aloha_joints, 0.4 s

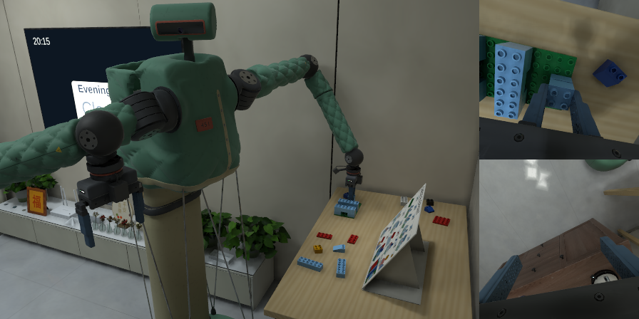R joints -55 76 73 129 95 -109 27, 440 -595 538, 0 0 -100, 0 100 0, 110. L joints 53 98 -108 104 79 -36 24, 322 766 45, 0 0 -100, -23 97 0, 30. Torso joints 847. Base. Camera 1145 -990 970, -62 70 -35, 76 65 -4
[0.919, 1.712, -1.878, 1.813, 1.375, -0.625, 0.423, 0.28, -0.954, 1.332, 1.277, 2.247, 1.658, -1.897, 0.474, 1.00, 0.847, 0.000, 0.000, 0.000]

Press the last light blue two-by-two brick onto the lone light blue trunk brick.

[0.913, 1.701, -1.882, 1.803, 1.376, -0.617, 0.424, 0.19, -0.954, 1.334, 1.278, 2.246, 1.659, -1.898, 0.475, 1.00, 0.846, 0.000, 0.000, 0.000]
